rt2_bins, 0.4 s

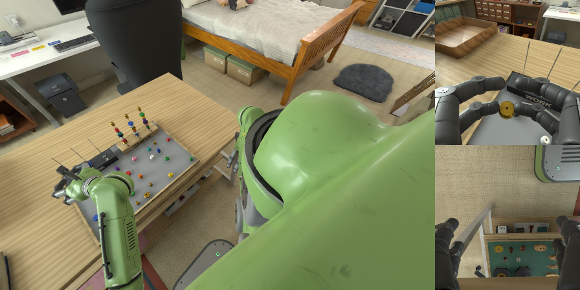R 286 -449 -5, 0 0 -100, 1 100 0, 126, tips 18 -74 147, 18 74 147, -18 74 147, -18 -74 147. L 600 87 146, 83 37 -41, 40 -92 0, 10, tips 18 16 129, 18 -10 129, -18 -18 131, -18 17 131. Base. Camera 82 -56 675, 40 -44 -81, -74 -68 0

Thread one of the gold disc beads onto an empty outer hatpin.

0 128 128 128 128 128 128 0 128 128 128 128 128 128 128 128 128 128 128 128 171 130 157 128 129 70 234 128 128 128 128 128 128 128 128 128 128 128 128 128 128 128
